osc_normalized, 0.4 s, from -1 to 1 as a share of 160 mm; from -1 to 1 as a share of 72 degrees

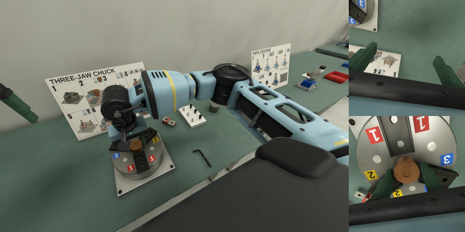R 461 -2 110, 2 1 -100, -1 100 1, 51. L 514 252 304, -1 0 -100, 0 100 0, 110. Base. Head -26 46. Camera 188 -35 507, 63 -30 -72, -44 -90 0

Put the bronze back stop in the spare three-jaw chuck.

[0.045, -0.182, 0.185, -0.003, 0.001, -0.006, -0.04, 0.000, 0.000, 0.000, 0.000, 0.000, 0.000, -1.00, 0.001, 0.003, 0.001, 0.000, 0.000]
